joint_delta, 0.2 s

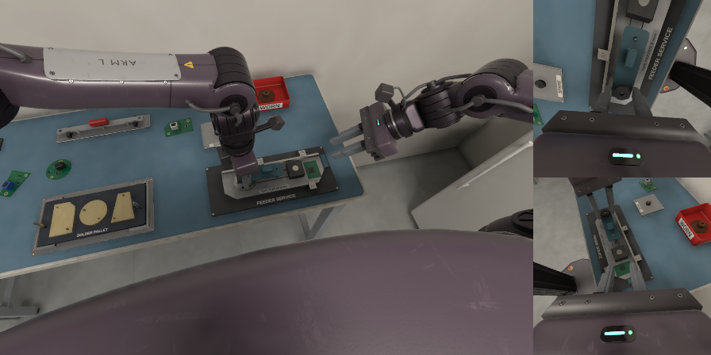R joints 33 95 -54 120 -37 27 -132, 399 -254 125, 20 69 -69, 96 -28 0, 28. L joints 97 6 -110 94 -70 5 95, 417 -32 68, 0 0 -100, -99 -12 0, 37. Torso joints 769. Base. Head -14 62. Camera 117 -18 610, 45 -11 -89, -24 -97 0

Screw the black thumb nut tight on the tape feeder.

R498496498497502497496500 L491500504495496493761500 T504
